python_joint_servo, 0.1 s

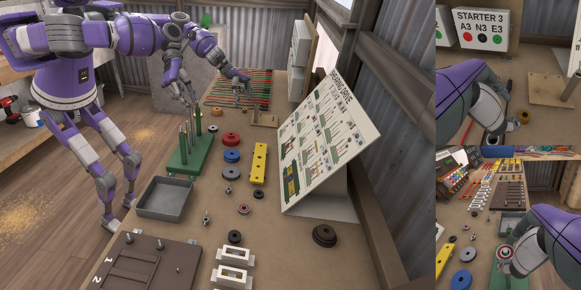R joints 131 14 -105 80 -120 101 -18, 655 -101 194, 56 2 -83, 3 -100 0, 14, tips 16 27 124, 16 68 125, 7 45 63, -10 43 56. L joints 115 52 -107 81 49 -32 106, 694 274 58, 34 -46 -82, -81 -59 0, 19, tips 15 -23 124, 16 -70 125, 6 -44 74, -10 -40 66. Torso joints 404. Base. Camera 1053 -704 529, -36 73 -58, 90 44 0
right.servo_j([2.289, 0.249, -1.839, 1.396, -2.091, 1.763, -0.313])
right.gripper.move(0.014)
right.move_thumb(0.016, 0.027, 0.124)
right.move_index(0.016, 0.068, 0.125)
right.move_middle(0.007, 0.045, 0.063)
right.move_ring(-0.010, 0.043, 0.056)
left.servo_j([2.006, 0.903, -1.861, 1.412, 0.851, -0.563, 1.857])
left.gripper.move(0.019)
left.move_thumb(0.015, -0.023, 0.124)
left.move_index(0.016, -0.070, 0.125)
left.move_middle(0.006, -0.044, 0.074)
left.move_ring(-0.010, -0.040, 0.066)
torso.move(0.404)
base.move(0.000, 0.000, 0.000)

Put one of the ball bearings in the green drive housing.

right.servo_j([2.269, 0.248, -1.849, 1.399, -2.105, 1.751, -0.295])
right.gripper.move(0.000)
right.move_thumb(0.018, 0.044, 0.119)
right.move_index(0.018, 0.051, 0.120)
right.move_middle(0.007, 0.045, 0.062)
right.move_ring(-0.010, 0.043, 0.055)
left.servo_j([2.005, 0.903, -1.861, 1.411, 0.851, -0.562, 1.856])
left.move_index(0.015, -0.070, 0.125)
